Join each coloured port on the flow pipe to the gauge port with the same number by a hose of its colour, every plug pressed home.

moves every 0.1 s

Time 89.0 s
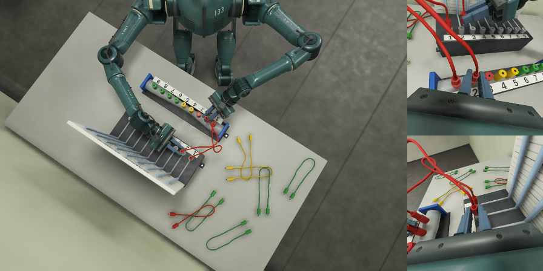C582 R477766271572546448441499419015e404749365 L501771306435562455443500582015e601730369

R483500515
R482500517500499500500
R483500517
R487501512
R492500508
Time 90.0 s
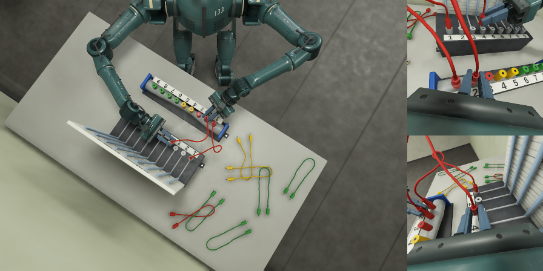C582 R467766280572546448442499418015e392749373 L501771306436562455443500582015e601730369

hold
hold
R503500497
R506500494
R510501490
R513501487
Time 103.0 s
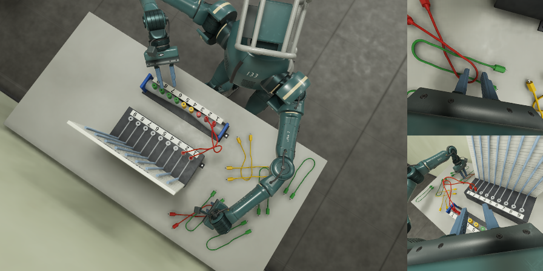C582 R468720326512562422401500485034e443722431 L508794209483598512557500582027e574742252

L498512502
L498508501
L499504500
hold
hold
L500501500500500500473
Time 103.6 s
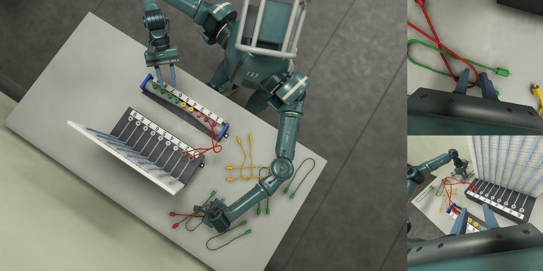C582 R468720326512562422401500485034e443722431 L507798209483598512557500582027e574743251

hold
hold
hold
hold
L500501501
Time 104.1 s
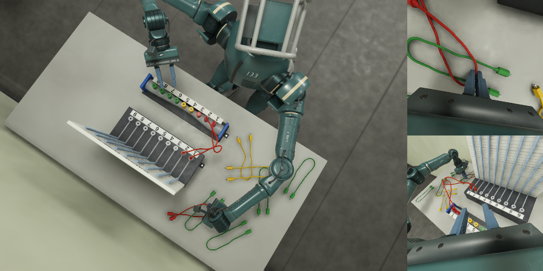C582 R468720326512562422401500485034e443722431 L507798209483598511556500583004e574743251

hold
hold
L500498501e500496501
L500493501e499494501
L500486501501499501500e501492501
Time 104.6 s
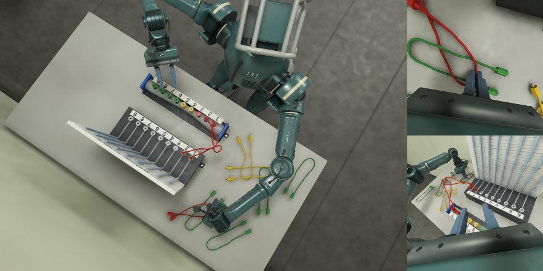C582 R468720326512562422401500485034e443722431 L507796210483598512556500583004e574742252

L500480501501499503500
L499473502503499505500
L499466503505499508500
L499459503507498510500
L499453504508498512500
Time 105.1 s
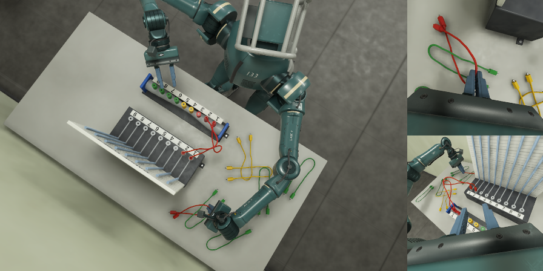C582 R468720326512562422401500485034e443722431 L506778211469593520554500584004e577737252

L499447505508498514500
L499441506509497515500
L500438507510496516500
L501438508510496516500
L504438508509496515500
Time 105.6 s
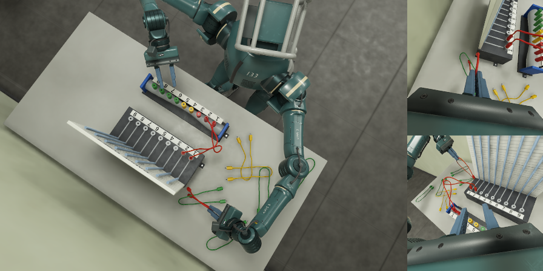C582 R468720326512562422401500485034e443722431 L507745215443576532549500587004e581730253

L504438509507496514500
L505439511506496512500
L506441513505496509500
L506442516504496507500e507477509
L505444518503496506500
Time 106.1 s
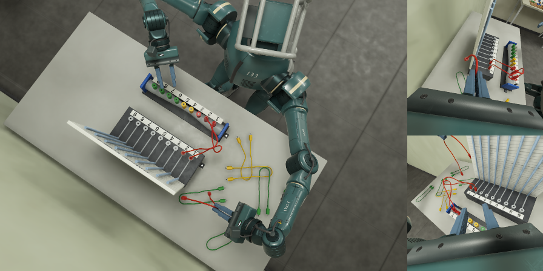C582 R468720326512562422401500485034e443722431 L510712222428561533542500591004e585721256

L503447522502496505500
L501452526501496503500
L498456532501496503500
L495462536501496502500
L492468540501495502500
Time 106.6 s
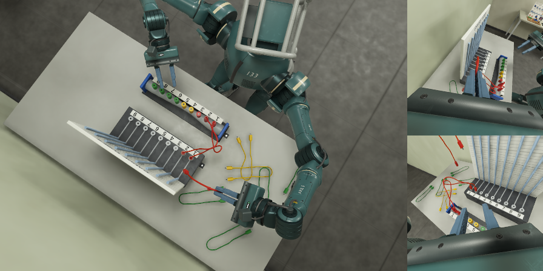C582 R468720326512562422401500485034e443722431 L510688239422556529534500594004e590711261

L488472544500496501500
L485476548500496501500
L482480550500496501500
L480485552500496501500e504486511
L479489553501496500500
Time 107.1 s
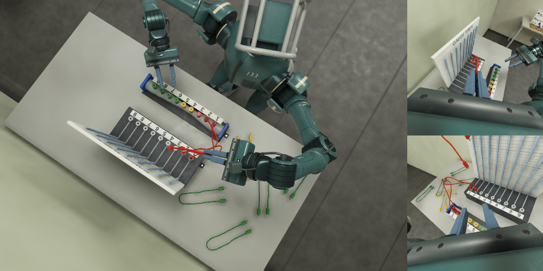C582 R468720326512562422401500485034e443722431 L501677266419555522527500596004e593704265

L479491550501496500500
L481492544500497501500
L484493538500497501500
L486494533
L488495526500498500500
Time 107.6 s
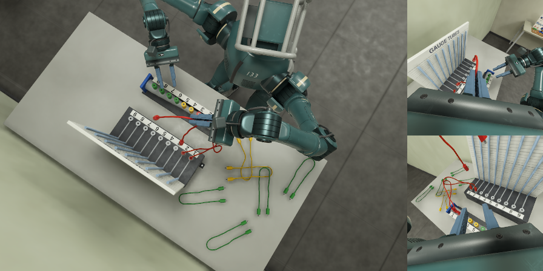C582 R468720326512562422401500485034e443722431 L492674288418555518521500598004e590697272

L491496520
L495497514
L497498508
L498499503
hold
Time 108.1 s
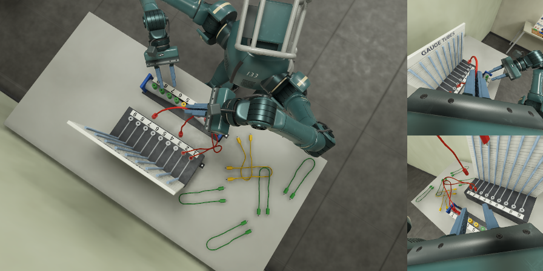C582 R468720326512562422401500485034e443722431 L489672294418555517520500598004e588695274

L500500500500499500500
hold
hold
hold
hold
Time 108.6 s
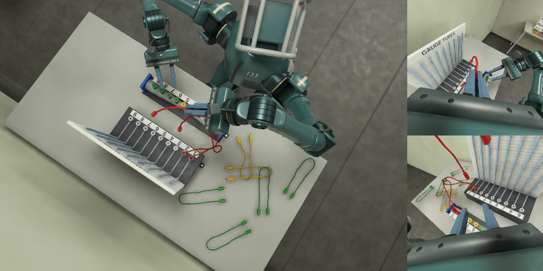C582 R468720326512562422401500485034e443722431 L489673294418555516519500598004e588694275

hold
hold
hold
hold
hold
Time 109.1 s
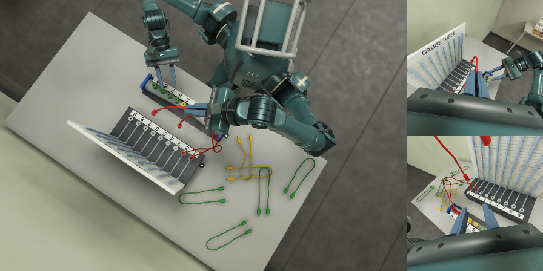C582 R468720326512562422401500485034e443722431 L489673294418555516519500598004e588694274

hold
hold
hold
hold
hold
